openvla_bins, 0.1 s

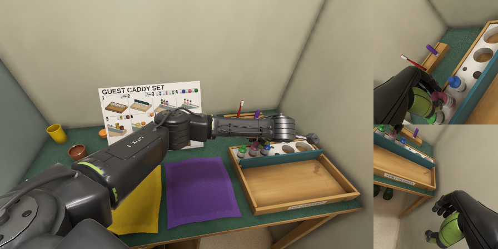R 511 278 308, 2 75 66, 28 -64 72, 42, tips 15 18 124, 21 75 125, 4 75 125, -12 76 122, -28 78 109. L 283 77 663, -6 68 73, -24 70 -67, 15, tips 16 -33 124, 22 -61 125, 4 -64 125, -12 -58 122, -28 -60 110. Base. Head 30 42. Camera 610, 0 -74 -67

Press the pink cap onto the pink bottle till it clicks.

128 128 128 128 128 128 112 128 128 128 128 128 128 128 128 128 128 128 128 128 128 128 128 128 129 128 128 128 0 128 128 128 128 128 128 128 128 128 128 128 128 128 128 128 128 128 128 128 128
